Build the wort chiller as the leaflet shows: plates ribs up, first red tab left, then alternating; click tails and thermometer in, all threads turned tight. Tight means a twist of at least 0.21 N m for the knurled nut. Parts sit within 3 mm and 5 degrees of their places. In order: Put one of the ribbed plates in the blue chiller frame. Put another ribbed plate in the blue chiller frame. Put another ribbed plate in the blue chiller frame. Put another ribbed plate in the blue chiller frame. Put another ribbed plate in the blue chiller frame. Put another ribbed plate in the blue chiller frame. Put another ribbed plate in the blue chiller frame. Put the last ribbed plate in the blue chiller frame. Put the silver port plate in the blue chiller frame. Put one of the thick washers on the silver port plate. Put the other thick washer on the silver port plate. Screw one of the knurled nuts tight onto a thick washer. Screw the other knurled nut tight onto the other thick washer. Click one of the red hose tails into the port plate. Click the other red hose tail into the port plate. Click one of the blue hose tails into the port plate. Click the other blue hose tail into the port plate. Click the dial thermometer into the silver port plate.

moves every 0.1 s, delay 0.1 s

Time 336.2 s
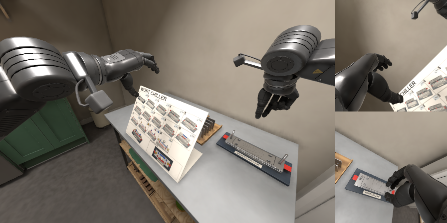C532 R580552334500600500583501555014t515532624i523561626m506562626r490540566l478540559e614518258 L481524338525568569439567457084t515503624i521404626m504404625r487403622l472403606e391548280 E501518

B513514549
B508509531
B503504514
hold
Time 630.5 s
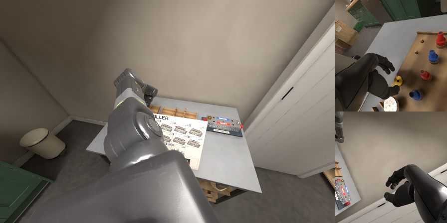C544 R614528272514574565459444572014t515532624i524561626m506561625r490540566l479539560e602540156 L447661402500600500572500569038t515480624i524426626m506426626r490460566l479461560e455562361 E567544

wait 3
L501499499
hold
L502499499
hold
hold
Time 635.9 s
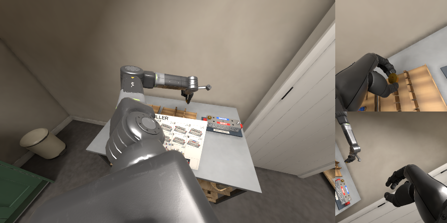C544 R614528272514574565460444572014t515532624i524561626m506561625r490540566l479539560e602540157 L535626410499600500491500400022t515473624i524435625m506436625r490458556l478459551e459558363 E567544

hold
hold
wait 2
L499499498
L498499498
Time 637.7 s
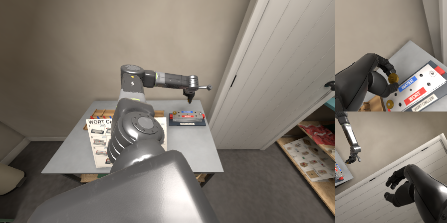C544 R614529271514574565460444572014t515532624i524561626m506561625r490540566l479539560e600540158 L537626409500600500486500401022t515473624i524435625m506436625r490458556l478459551e453557362 E567544

B518489472
hold
hold
hold
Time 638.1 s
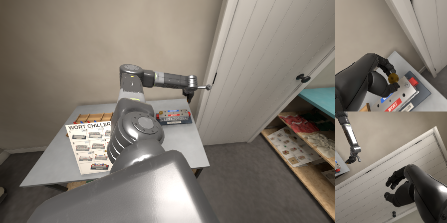C544 R612528272514574566460444572014t515532624i524561626m506561625r490540566l479539560e600539156 L535625410500600500487500401022t515473624i524435625m506436625r490458556l478459551e457557363 E567544

L501500501500501500500
hold
hold
hold
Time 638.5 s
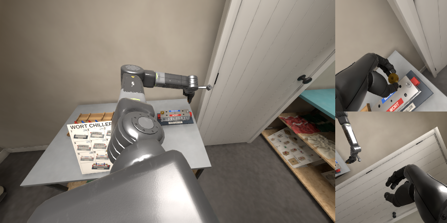C544 R614528272514574565459444572014t515532624i524561626m506562625r490540566l479539560e602540156 L537626410500600500486500401022t515473624i524435625m506436625r490458556l478459551e460557362 E567544

L499498498
hold
hold
L499504499
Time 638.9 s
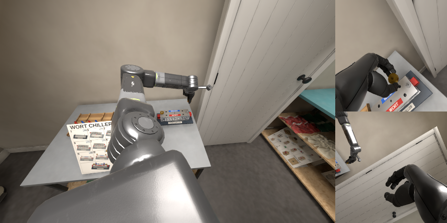C544 R614528272514574565460444572014t515532624i524561626m506562625r490540566l479539560e602540157 L537626410500600500486500401022t515473624i524435625m506436625r490458556l478459551e460557363 E567544

L499512498
L498527498i499509497m500509496r500499500
L498539498501499500500
L497539498
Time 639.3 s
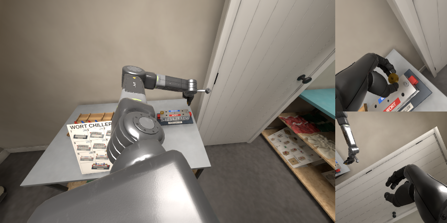C544 R614528272514574565460444572014t515532624i524561626m506561625r490540566l479539560e602540157 L536634410500600500486500401022t515473624i524436625m506436625r490457556l478459551e460559363 E567544

L498529498
L499514499
L500504499
hold
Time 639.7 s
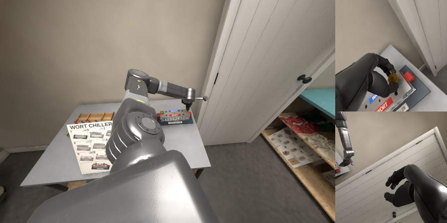C544 R614528272514574565460444572014t515532624i524561626m506562625r490540566l479539560e602540156 L536644409500600501486501401022t515473624i524436625m506436625r490457556l478459551e463563363 E567544

L499498499
hold
L499499499t502481494i499508498
L500501499
L500503499
L500504499499500500500
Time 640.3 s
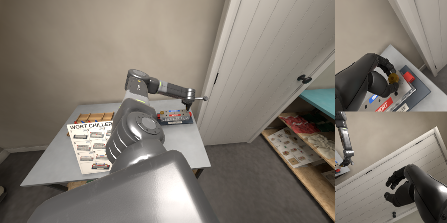C544 R614528272514574565460444572014t515532624i524561626m506561625r490540566l479539560e602540156 L536645410500600501487501401022t516472624i525435625m506436625r490457556l478459551e464563363 E567544

L500503499
L500502499
L500501498
L499501499
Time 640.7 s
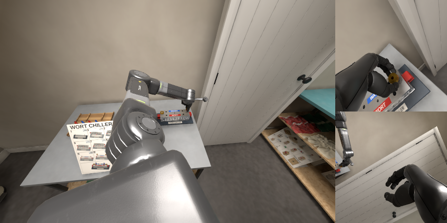C544 R614528272514574565460444572014t515532624i524561626m506562625r490540566l479539560e602540156 L536647410499600500487500401021t516472624i525435625m506436625r490457556l478459551e464564363 E567544

L500501499
L500501499
L500501499
hold
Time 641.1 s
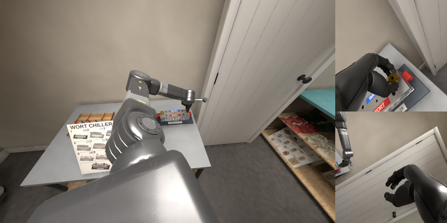C544 R614528272514574565460444572014t515532624i524561626m506561625r490540566l479539560e602540156 L536648410500600500487500401021t516472624i525435625m506436625r490457556l478459551e465564363 E567544

L499501499
hold
L500501499
L500501499
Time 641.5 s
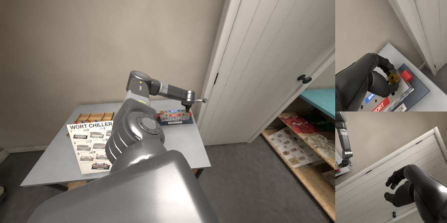C544 R614528272514574565460444572014t515532624i524561626m506561625r490540566l479539560e602540156 L536649410499600500487500401021t516472624i525435625m506436625r490457556l478459551e465565363 E567544

L500501499
L499501499
L500501499
L500501499
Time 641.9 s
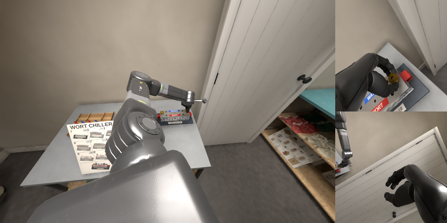C544 R614528272514574565460444572014t515532624i524561626m506561625r490540566l479539560e602540157 L536650410499600500487500401021t516472624i525435625m506436625r490457556l478459551e465565363 E567544

L500501499500510500500
L500501499500526500500
L499501499500530500500
L499501499500518500500
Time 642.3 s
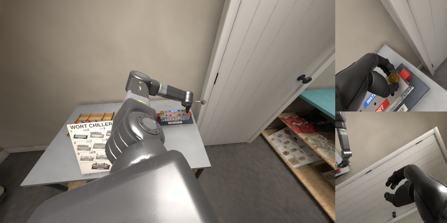C544 R614528272514574565460444572014t515532624i524561626m506561625r490540566l479539560e602540157 L536651410499600500471500404021t516472624i525436625m506436625r490457556l478459551e463564363 E567544

L500501499500506500500
hold
hold
L505500487500497500500t500491498i499504499m500504499
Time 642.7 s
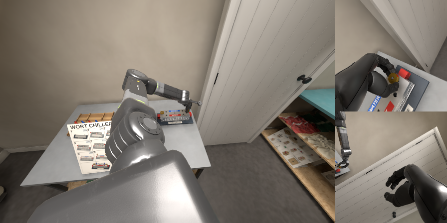C544 R614528272514574565459444572014t515532624i524561626m506562625r490540566l479539560e602540157 L536651410499600500456500410021t517472624i525436625m506436625r490457556l478459551e462563363 E567544

L509499475500494499500t501500500i500501500m500501500
L511499468500492499500t501502500i500500499m500501499
L508500467499492500500t501506501i500499500m500506498
L498500474499491501500t500505500i500496500m499512496
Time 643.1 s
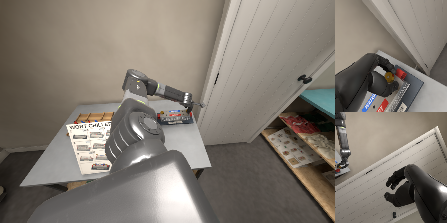C545 R614528272514575565459444572014t515532624i524561626m506562625r490540566l479539560e602540156 L539650403501600501462501407027t517471624i525436625m507421628r490457556l478459551e462563362 E567544

L489499484500491501500t500504500i500496500m499508497
L483499496500491500500t499507500i500492500m499496499r500501502l500501501
L481501504499491500500i499493500m500493500r500502506l501502505
L479502508499490500500t498504500i499496500m499491500r500501505
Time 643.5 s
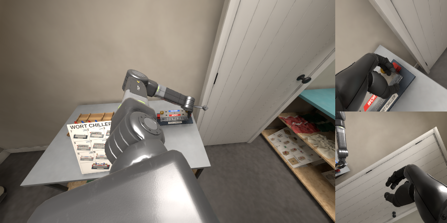C544 R614528272514574566460444572014t515532624i524561626m506562625r490540566l479539560e602540157 L537650398500600501473501404031t517477624i525430625m507432624r490457557l478459551e461563363 E567544

L480502510499490501500m499489502
L486502514500491501500m499490502r500500502l500500502
L492501519500491501500i500493501m500499501r500500502
L501501519500491500500i500489502m501503500r500500502l500500502
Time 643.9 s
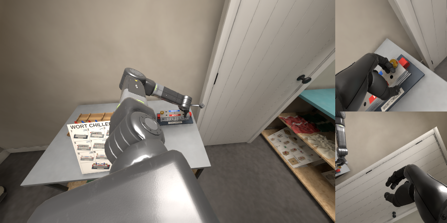C544 R614528272514574565460444572014t515532624i524561626m506561625r490540566l479539560e602540157 L530650401500600500485500401038t515481624i523434624m506422625r490459562l479461556e459562363 E567544

L510501516499491500500i501486502r500500502
L519501506499492500500i501488501l500500502
L524499498500492500500
L526498494501492500500r500501501l501500501
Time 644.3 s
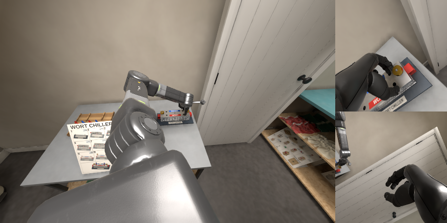C544 R614528272514574565459444572014t515532624i524561626m506562625r490540566l479539560e602540156 L532651406500600500497500400043t515481624i523421625m507425625r490459564l478461558e464565363 E567544

L525497494501491500500i501502500
L523498488500492499500i500505501r500501501
L517499482500492499500i500506500m500509499e517507500
L508499480500492500500m500512499
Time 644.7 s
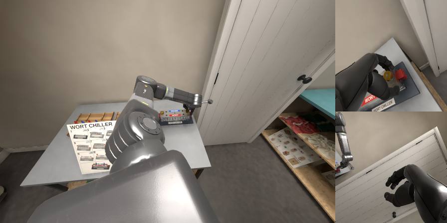C544 R614528272514574565460444572014t515532624i524561626m506561625r490540566l479539560e602540156 L541651405500600500509501400047t515481624i524421626m507417626r490460566l479461559e472571363 E567544

L498499482500492500500m499515498
L487499488500491500500m499511498
L480500494499491500500
L477501498499491501500m499501500
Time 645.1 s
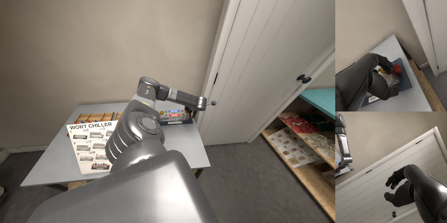C544 R614529272514574565460444572014t515532624i524561626m506561625r490540566l479539560e601540157 L542651399501600501519501402038t515481624i524425625m507431624r490460566l479461559e473572363 E567544

L477502500499491501500m499497501
L480502506500491501500m499496500
L482501513500491501500m500495501
L490501518500491500500i500490502m500495501
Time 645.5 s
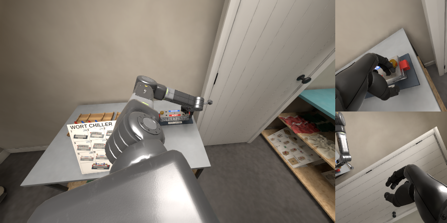C544 R614529272514574565460444572014t515532624i524561626m506562625r490540566l479539560e602540157 L535651399500600500530500405034t515481624i524433624m506431624r490460566l479461559e471570364 E567544

L498501520500490500500i501486502
L512500517500491500500i502484502
L522500511499492500500i502489501
L525499507500492500500
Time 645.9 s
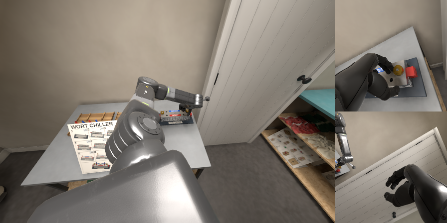C544 R614528272514574565459444572014t515532624i524561626m506562625r490540566l479539560e603540157 L534651405500600500542501409042t515481624i523423626m506426625r490460566l479461559e475572363 E567544

L524498505500492500500i501500500
L524497499501492499500i500505499m501503499
L523498491500492499500i499507499m501507498
L515499485500492499500m501511498e518504498
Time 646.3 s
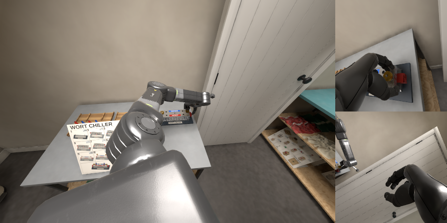C544 R614528272514574565460444572014t515532624i524561626m506561625r490540566l479539560e602540156 L543651408500600500552500415047t515481624i524420626m506417627r490460566l479461559e485577362 E567544

L506499483500492500500m499515497
L493499484500491500500m498512498
L485499487500491500500m499504499
L480500489500491500500m499499501
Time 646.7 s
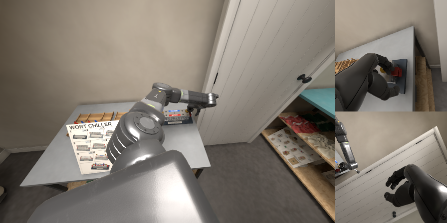C544 R613528272514574565460444572014t515532624i524561626m506562625r490540566l479539560e601540156 L546651402500600500561500421038t515481624i523425625m507430624r490460566l479461559e489578361 E567544

L480501491500492500500m499495502
L479501498500491501500m499495502
L479501505500491501500i500495501m500496501
L484501513500491500500i501491502
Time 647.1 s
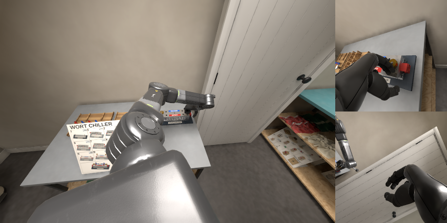C544 R614528272514574565460444572014t515532624i524561626m506562625r490540566l479539560e602540157 L540651399500600501570500428036t515481624i523432624m506428625r490460566l479461559e485577362 E567544

L490500518500491500500i502488502
L503500521500491500500i502486503
L512500520500492499500i503489501
L513500511
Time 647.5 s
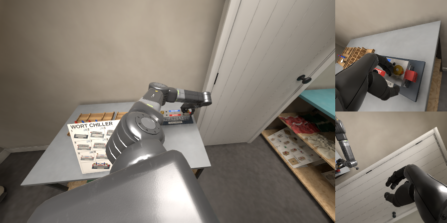C544 R614528272514574565459444572014t515532624i524561626m506562625r490540566l479539560e602540157 L536651405499600501578501438041t515481624i523423626m506426625r490460566l479461559e487578362 E567544

Li501500500
Li499504500
Li499506499m501504499
L501498499500500500500
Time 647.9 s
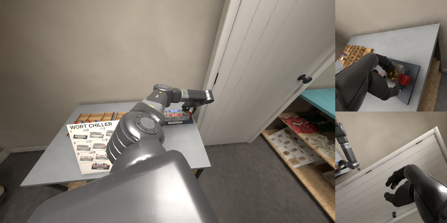C544 R614528272514574565460444572014t515532624i524561626m506561625r490540566l479539560e602540156 L539651407500600500581500441045t515481624i525420626m506422626r490460566l479461559e491579360 E567544

Li499506499m501505498
Lm501505499
Li499506500m501505499
L506497501i499507500m501506499
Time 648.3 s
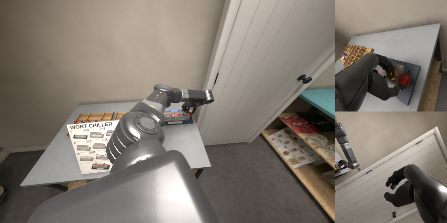C544 R614528272514574565459444572014t515532624i524561626m506562625r490540566l479539560e602540156 L539651407499600500581500442043t515481624i524422625m506423626r490460566l479461559e492579360 E567544

L512496507i498507499
L519496507i498507499
L525497502m500509498
L524498493i501498500m499512497
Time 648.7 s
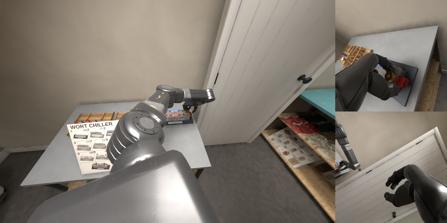C544 R614528272514574565459444572014t515532624i524561626m506562625r490540566l479539560e602540156 L542651410499600500581501442042t515481624i523429625m507419627r490460566l479461559e496580359 E567544

L517499485i501496500m498515496
L504498480m498513496
L491498481m499503499e485496505
L484499482m499497501
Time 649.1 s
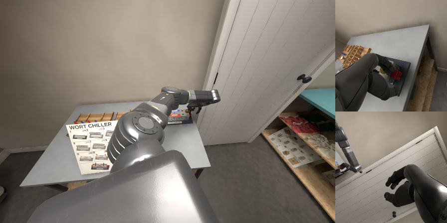C544 R614529272514574565460444572014t515532624i524561626m506561625r490540566l479539560e601540156 L548651406499600500581501441037t515481624i523426625m507432623r490460566l479461559e499581358 E567544

L482499484m500494502
L480500488m500493502
L477500497i500496501
L478500506i500494502
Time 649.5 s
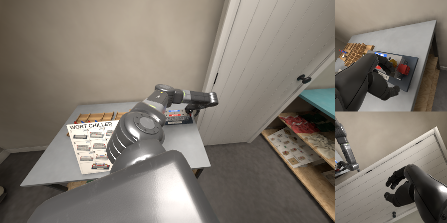C544 R614528272514574565460444572014t515532624i524561626m506561625r490540566l479539560e602540157 L542651400500600500581500441037t515481624i524431624m506427625r490460566l479461559e491579361 E567544

L484500513i501490502
L494500518i502487502
L505500521i502486502
L512500516i502492501
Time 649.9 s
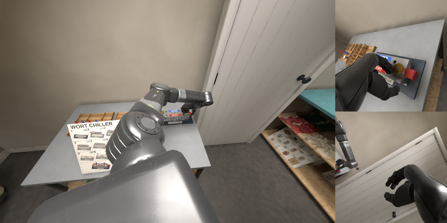C544 R614528272514574566460444572014t515532624i524561626m506561625r490540566l479539560e602540157 L536651403499600500581501442040t515481624i522427625m506425625r490460566l479461559e488578362 E567544

L509499507i502498500
Li501501499
Li500505499m501502500
L501498499i499506500m501504500
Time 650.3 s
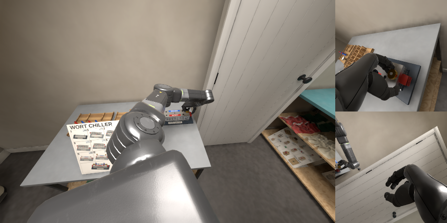C544 R614528272514574565460444572014t515532624i524561626m506562625r490540566l479539560e602540156 L539651407499600500581500442045t515481624i525419626m505423625r490460566l479461559e491579360 E567544

L502498500i499507500
L509499505m501504499
L516499509i498506499m501504499
L523499506i498506499
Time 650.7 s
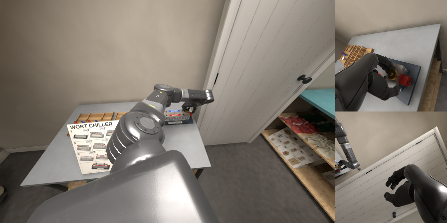C544 R614528272514574565459444572014t515532624i524561626m506562625r490540566l479539560e602540157 L539651408499600500581501442043t515481624i525423626m506423626r490460566l479461559e493579360 E567544

L525498498i500501500m501509499
L520499488i501498500m500513497
L512499482m498515497
L497499480m498511497
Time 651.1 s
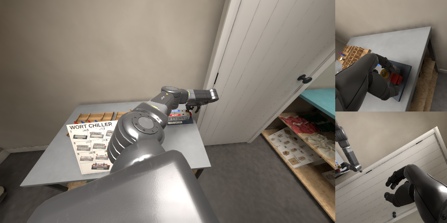C544 R614528272514574565460444572014t515532624i524561626m506562625r490540566l479539560e602540156 L547651409500600500581500441041t515481624i524427625m509423626r490460566l479461559e501580358 E567544

L488499481m499502500
L482499482m499498501
L481500485m499495502
L478500492m500495501
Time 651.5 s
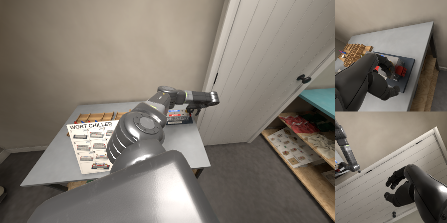C544 R613528272514574565460444572014t515532624i524561626m506561625r490540566l479539560e602540157 L545651402500600501581500441036t515481624i524428625m506432624r490460566l479461559e494580360 E567544

L477500501i499495501m500496501e481492505
L481500510i500492501
L488500516i501489502
L500500520i502488502
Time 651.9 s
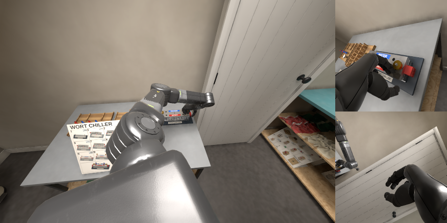C544 R614528272514574565460444572014t515532624i524561626m506561625r490540566l479539560e602540157 L537651401500600500581500441036t515481624i522433624m506426625r490460566l479461559e487578362 E567544

L510500521i503487502
L519499520
L521499515i501500500
L527497509i500504499
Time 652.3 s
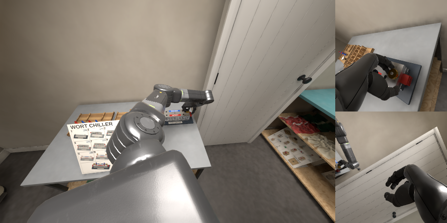C544 R614528272514574565460444572014t515532624i524561626m506562625r490540566l479539560e602540156 L539652408499600499581500442045t515481624i524419626m505423626r490460566l479461559e493579360 E567544

L531497501i499506499m501507498
L525498489m501511498
L512498480m500510497
L497498476m500502500
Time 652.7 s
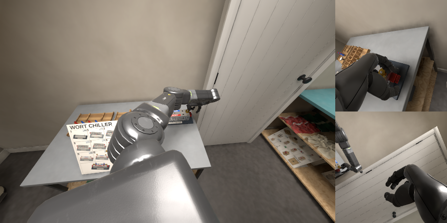C544 R614528272514574565460444572014t515532624i524561626m506562625r490540566l479539560e602540156 L549651409500600500581500441041t515481624i524424625m507425625r490460566l479461559e503581357 E567544

L488499476i500501500m500498500
L481499477m500497501
L477499480e472494507
L472499490
